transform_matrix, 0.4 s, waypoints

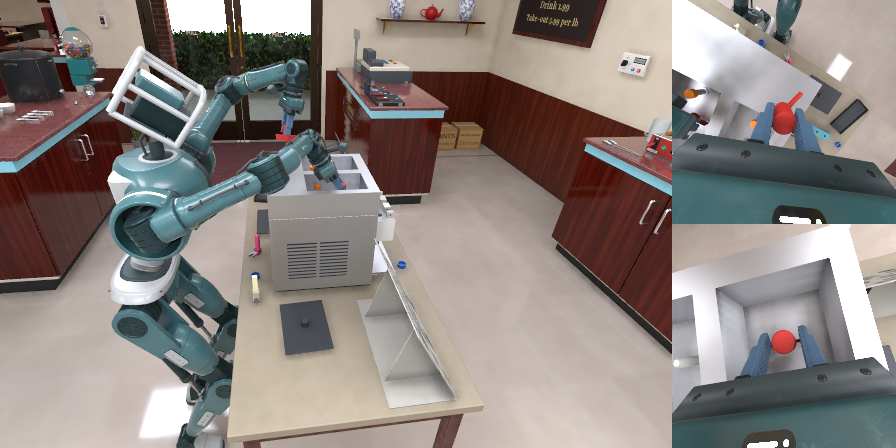R 568 109 367, 57 1 -82, 2 -100 0, 39. L 384 291 512, -20 -7 -98, -31 95 0, 27. Base. Camera 374 -1060 944, 13 85 -52, 99 -13 3
right matrix: 0.818 0.024 0.574 0.568 0.019 -1.000 0.014 0.109 0.575 -0.001 -0.818 0.367; gripper: 0.039
left matrix: -0.929 -0.309 -0.204 0.384 -0.301 0.951 -0.071 0.291 0.216 -0.005 -0.976 0.512; gripper: 0.027
base: 0.000 0.000 0.000

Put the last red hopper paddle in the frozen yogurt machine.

right matrix: 0.825 0.023 0.565 0.561 0.018 -1.000 0.016 0.093 0.565 -0.003 -0.825 0.410
left matrix: -0.831 -0.534 -0.159 0.418 -0.526 0.846 -0.090 0.288 0.183 0.009 -0.983 0.502; gripper: 0.000
